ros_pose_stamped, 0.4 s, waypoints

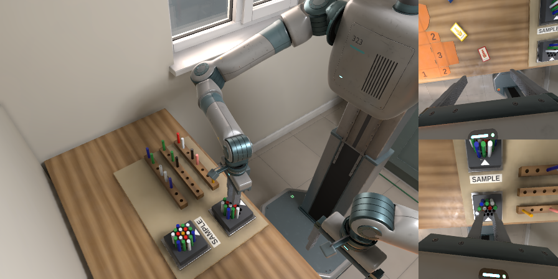R 544 -73 136, -1 -1 -100, -20 -98 1, 26. L 529 296 271, 0 0 -100, 0 -100 0, 128. Base. Camera 944 355 1049, -39 -56 -73, -82 58 -1
right_pose: {position: {x: 0.5442, y: -0.0725, z: 0.1357}, orientation: {x: 0.995, y: -0.103, z: -0.003, w: 0.004}}
right_gripper: {position: 0.0257}
left_pose: {position: {x: 0.5294, y: 0.2959, z: 0.2715}, orientation: {x: 1.000, y: 0.000, z: -0.001, w: 0.001}}
left_gripper: {position: 0.1280}
base: {forward: 0.0000, left: 0.0000, turn_left: 0.000}

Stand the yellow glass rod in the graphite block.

right_pose: {position: {x: 0.5232, y: -0.2104, z: 0.1310}, orientation: {x: 0.995, y: -0.103, z: -0.004, w: 0.003}}
left_pose: {position: {x: 0.5290, y: 0.2944, z: 0.2719}, orientation: {x: 1.000, y: 0.000, z: -0.001, w: 0.001}}
base: {forward: -0.0001, left: 0.0000, turn_left: 0.000}
